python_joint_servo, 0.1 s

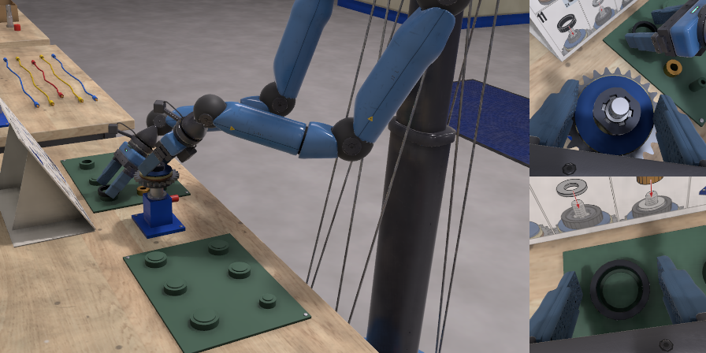R joints 23 10 76 21 -46 149, 611 -384 34, 69 -2 -72, -3 -100 0, 74. L joints -36 19 85 16 -63 158, 545 -195 160, 38 -58 -72, -84 -55 0, 74. Torso joints 801. Base. Camera 1062 1208 782, -46 -79 -40, -87 49 3
right.servo_j([0.410, 0.167, 1.325, 0.363, -0.799, 2.603])
right.gripper.move(0.074)
left.servo_j([-0.636, 0.335, 1.483, 0.277, -1.095, 2.751])
left.gripper.move(0.074)
torso.move(0.801)
base.move(0.000, 0.000, 0.000)

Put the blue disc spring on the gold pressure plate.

right.servo_j([0.411, 0.168, 1.324, 0.365, -0.800, 2.602])
right.gripper.move(0.034)
left.servo_j([-0.635, 0.334, 1.486, 0.277, -1.097, 2.751])
left.gripper.move(0.094)
